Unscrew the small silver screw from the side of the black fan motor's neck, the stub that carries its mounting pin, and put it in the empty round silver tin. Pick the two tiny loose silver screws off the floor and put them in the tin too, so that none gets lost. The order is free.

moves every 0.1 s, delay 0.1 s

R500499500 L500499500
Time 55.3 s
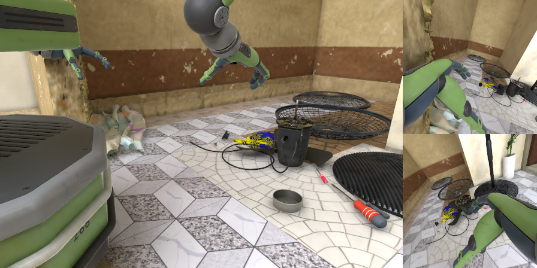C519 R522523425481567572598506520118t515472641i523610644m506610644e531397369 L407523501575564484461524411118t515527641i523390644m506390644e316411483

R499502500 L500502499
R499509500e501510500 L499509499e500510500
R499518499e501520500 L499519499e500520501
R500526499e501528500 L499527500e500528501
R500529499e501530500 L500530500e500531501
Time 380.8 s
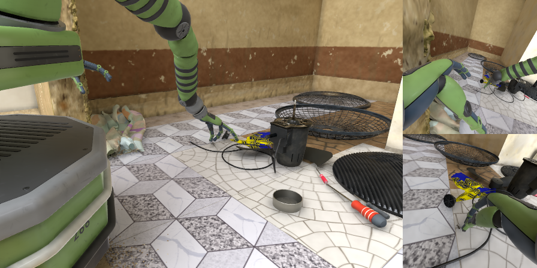C519 R516603536496595531600503505051t523543646i523560644m505659631e485485447 L407535501575564484461524411118t515527641i523390644m506390644e315423483

R488496498
R487495498
R488495499
R491495499
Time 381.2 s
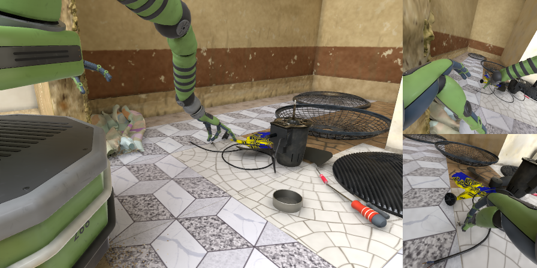C519 R513603536496595531600503505051t523543646i523560644m505659631e485483448 L407535501575564484461524411118t515527641i523390644m506390644e315423483

hold
hold
hold
hold
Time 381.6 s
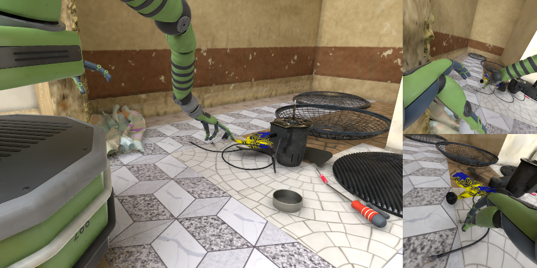C519 R511602536496595531600503505051t523543646i523560644m505659631e485481448 L407535501575564484461524411118t515527641i523390644m506390644e315423483

hold
Rt502526494i499511500m501489507
Rt503536489i498516502
Rt504536487i498520503m501490506
Rt503526489i499520502m500493503
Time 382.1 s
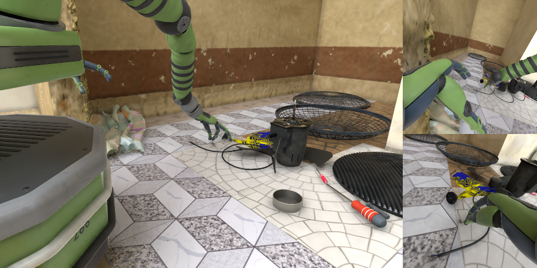C519 R511602536496595531600503505032t524566641i522576646m505650638e485481449 L407535501575564484461524411118t515527641i523390644m506390644e315423483

Rt502516492i501520500m500494502
Rt501509495i502520498m500494501
Ri502518497m500495501
Ri501514496
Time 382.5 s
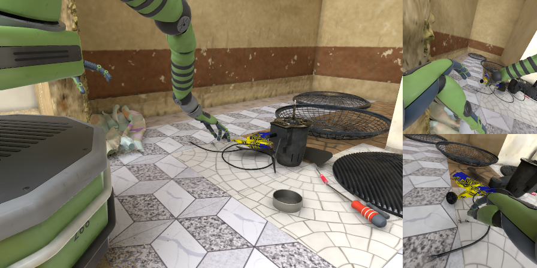C519 R511602536496595531600503505020t527586631i523601646m505642640e485481448 L407535501575564484461524411118t515527641i523390644m506390644e315423483

Ri500508498
hold
Ri500501500
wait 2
R499501499500498498500
R498503498500495496500
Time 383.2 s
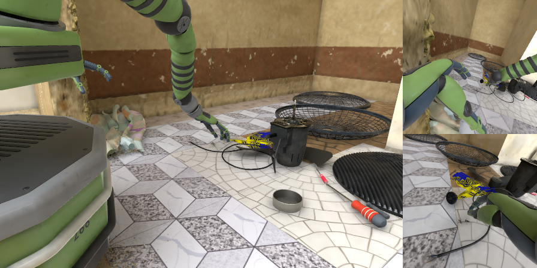C519 R511602536496595531600503505024t527587631i523612643m505640640e485481448 L407535501575564484461524411118t515527641i523390644m506390644e315423483

R496507495499491492500
R495509493498488488500
R494512491498484484500
R493514491498483483500
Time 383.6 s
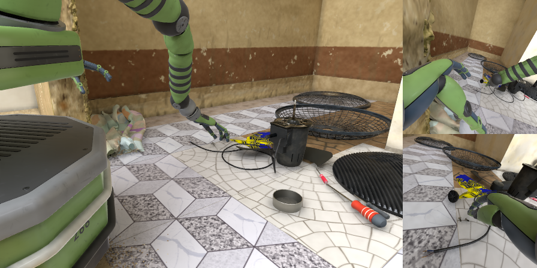C519 R510604534501596529599495514024t527587631i523612643m505640640e484482449 L407535501575564484461524411118t515527641i523390644m506390644e315423483

R493515490498482482500
R493514491498483483500
R494511492498486486500
R496508494499489489500
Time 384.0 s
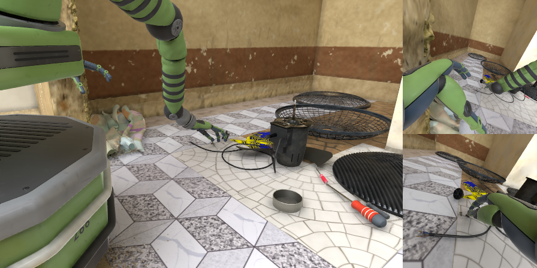C519 R509609532512595528593479530024t527587631i523612643m505640640e479485450 L407535501575564484461524411118t515527641i523390644m506390644e315423483

R498507497
R499509498
R500508500
R499507499
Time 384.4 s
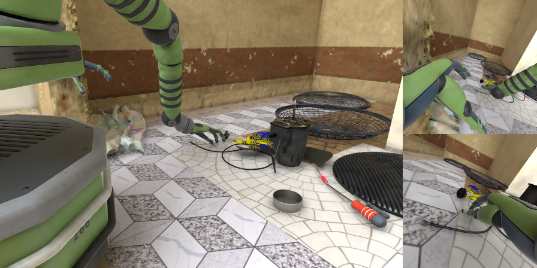C519 R508612530518594529587471539024t527587631i523612643m505640640e477488450 L407535501575564484461524411118t515527641i523390644m506390644e315423483

R498504499
R497502500
R496500501
R495499501
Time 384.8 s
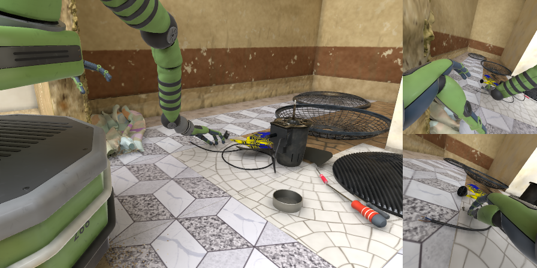C519 R508614530518594528587471539024t527587631i523612643m505640640e476490449 L407535501575564484461524411118t515527641i523390644m506390644e315423483

R495499501
R496499500
R496499500
R497499500
